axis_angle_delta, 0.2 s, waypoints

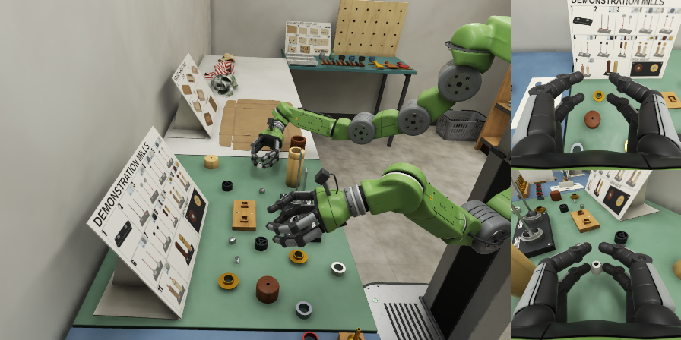R 670 -232 870, 38 84 -38, 91 -41 0, 9, tips 18 -13 145, 18 12 145, -18 17 147, -18 -17 147. L 662 276 1015, 90 -8 -44, -9 -100 0, 35, tips 18 26 146, 18 -26 146, -18 -26 147, -18 25 147. Base. Camera 739 822 1480, -4 -85 -52, -100 2 5

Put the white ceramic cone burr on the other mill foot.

right position: 1.7 2.3 4.4; rotation: -0.01 -0.10 -0.99 4.5; gripper: 0.9; thumb: 0.0 0.0 0.0; index: 0.0 -0.1 0.0; middle: 0.0 -0.5 -0.2; ring: 0.0 0.6 -0.2
left position: -0.1 0.0 0.0; gripper: 3.6; thumb: 0.0 0.0 0.0; index: 0.0 0.0 0.0; middle: 0.0 0.0 0.0; ring: 0.0 0.0 0.0
base: 0.0 0.0 0.0
